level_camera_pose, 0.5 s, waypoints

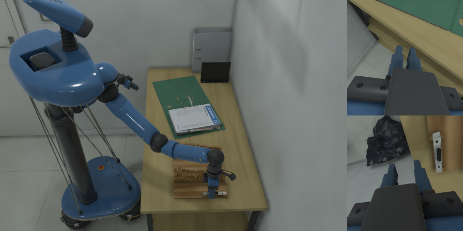R 191 1243 812, -2 98 -17, 10 17 98, 34. L -256 1275 1699, 60 73 33, 48 1 -88, 13. Base. Camera 2155, 1 67 74, 100 -1 0
R548811453498598483510517598034 L436819675560573533548501412013 B500500500

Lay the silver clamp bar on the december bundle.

B504490568
